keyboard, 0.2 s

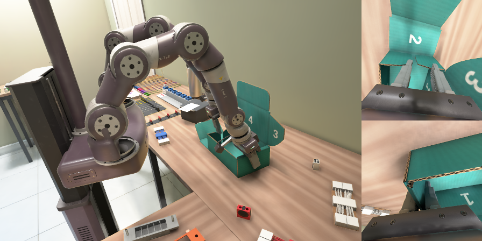R 195 541 699, 33 94 10, -35 2 94, 18. L 123 496 901, 18 98 7, 89 -19 41, 44. Base. Camera 1461, -6 44 90, 99 13 0

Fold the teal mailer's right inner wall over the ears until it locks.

R> d2 f2 s1 i1 l3 x1 L> z2
